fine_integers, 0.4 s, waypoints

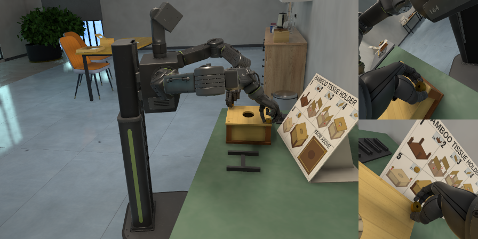R 486 -254 111, 0 0 -100, 96 -29 0, 23, tips 10 22 105, 20 58 105, 5 57 105, -8 33 49, -18 33 44. L 376 -27 111, 0 1 -100, 53 85 1, 22, tips 14 -22 105, 20 -56 105, 6 -57 106, -8 -34 48, -18 -35 43. Base. Camera 112 -1396 592, 1 93 -37, 100 -3 -6
48554,-25384,11103,-25210,-18733,-41,2336,1006,2166,10474,2019,5795,10472,493,5728,10496,-788,3320,4933,-1794,3264,4419,37570,-2734,11141,-8646,-30185,-117,2174,1438,-2209,10470,2044,-5616,10541,572,-5669,10569,-815,-3423,4756,-1803,-3467,4285,0,0,0

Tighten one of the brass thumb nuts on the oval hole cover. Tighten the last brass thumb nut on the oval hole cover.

48508,-25450,11154,-16004,-27041,-13,3277,1264,1621,10368,2020,6114,10470,493,6123,10493,-788,3418,5351,-1795,3312,4727,37485,-2684,11196,3692,-31199,-94,3220,1344,-1654,10470,2040,-6174,10538,581,-6214,10563,-814,-3470,5172,-1810,-3325,4743,15,16,-5
